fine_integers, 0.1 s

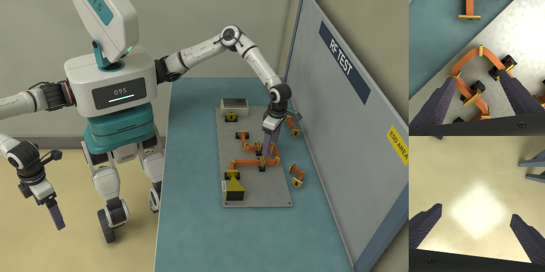R 457 -348 116, 1 -2 -100, 95 33 1, 124. L 486 494 86, 0 0 -100, 50 -87 0, 79. Base. Camera 1235 -201 1019, -66 34 -67, 45 89 1
45676,-34773,11635,18083,25384,-152,12362,48630,49404,8626,-30320,-8113,34,7855,0,0,0

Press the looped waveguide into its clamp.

45685,-34787,11610,18080,25384,-148,12362,48219,48550,8626,-29357,-11111,38,7855,1,1,3
